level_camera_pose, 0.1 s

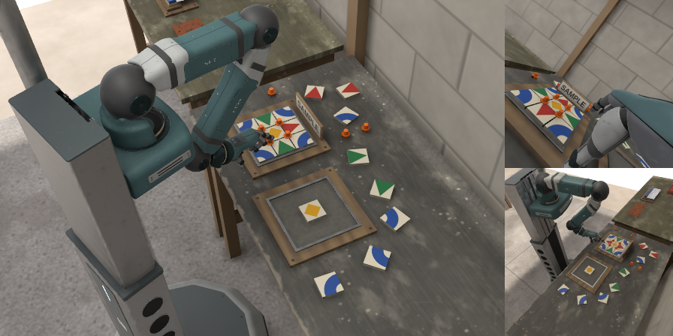R -83 1253 1166, 31 89 33, 77 -44 47, 68, tips 15 -10 124, 15 104 124, 6 44 74. Base. Camera 1340, -6 75 66, 100 7 0
R479813542531589533577456547068t500500500i500500500m500500500 B500500500

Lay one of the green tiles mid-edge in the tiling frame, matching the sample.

R492814537529591531587462531064t500502501i500497501
